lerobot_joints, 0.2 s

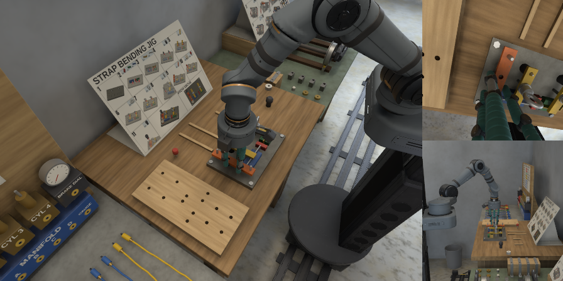R joints -67 43 48 101 -10 38 -33, 474 298 55, -1 -1 -100, 74 -67 0, 36. Torso joints 865. Base. Camera 355 756 741, 25 -58 -77, -93 -37 -2
{"j1.pos": -66.9, "j2.pos": 43.1, "j3.pos": 47.5, "j4.pos": 100.8, "j5.pos": -10.3, "j6.pos": 37.7, "j7.pos": -33.4, "grip.pos": 28, "t1.pos": 864.7, "forward.pos": 0.0, "left.pos": 0.0, "turn_left.pos": 0.0}

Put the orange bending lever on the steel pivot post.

{"j1.pos": -67.0, "j2.pos": 43.2, "j3.pos": 48.3, "j4.pos": 100.8, "j5.pos": -10.1, "j6.pos": 36.8, "j7.pos": -33.1, "grip.pos": 21, "t1.pos": 864.8, "forward.pos": 0.0, "left.pos": 0.0, "turn_left.pos": 0.0}
